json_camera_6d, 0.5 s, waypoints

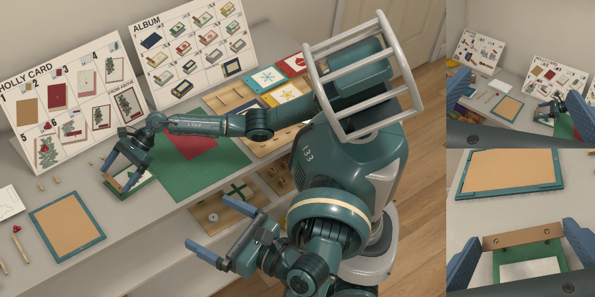R -317 88 1803, -59 80 8, -69 -55 47, 94. L -24 140 1154, -82 -38 42, 57 -63 54, 110. Base. Camera 2287, 1 -66 -75
{"right": {"position": [-0.317, 0.088, 1.803], "rotation": [-0.417, -0.223, -0.881, -0.690, -0.553, 0.467], "gripper": 0.094}, "left": {"position": [-0.024, 0.140, 1.154], "rotation": [-0.056, -0.680, -0.732, 0.566, -0.625, 0.538], "gripper": 0.110}, "base": [0.000, 0.000, 0.000]}

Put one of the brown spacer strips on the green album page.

{"right": {"position": [-0.317, 0.094, 1.808], "rotation": [-0.420, -0.225, -0.879, -0.686, -0.555, 0.470], "gripper": 0.084}, "left": {"position": [-0.024, 0.140, 1.154], "rotation": [-0.055, -0.680, -0.731, 0.566, -0.625, 0.538], "gripper": 0.110}, "base": [0.000, 0.000, 0.000]}
